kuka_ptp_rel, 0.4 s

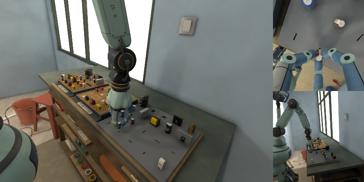R joints 15 26 131 6 17 69, 337 -95 861, 0 0 -100, 0 -100 0, 12, tips 0 -14 146, 13 7 146, -12 7 147. Torso joints 291. Base. Camera 64 -404 1197, 69 59 -42, 68 -73 9

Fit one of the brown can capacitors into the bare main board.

PTP_REL {A1 -11.62, A2 -6.69, A3 -2.58, A4 -4.97, A5 9.02, A6 16.33}
GRIP(0.0)
